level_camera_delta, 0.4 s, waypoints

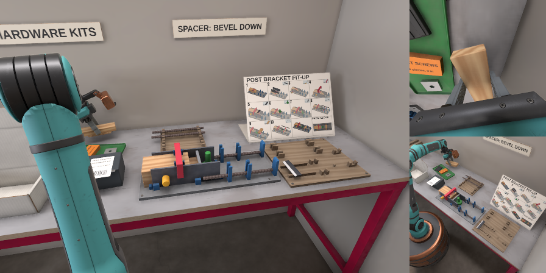R -501 463 916, 30 95 13, -40 0 92, 51. Camera 510, -1 49 87, 100 2 0

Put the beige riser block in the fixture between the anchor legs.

R522455491500495500490
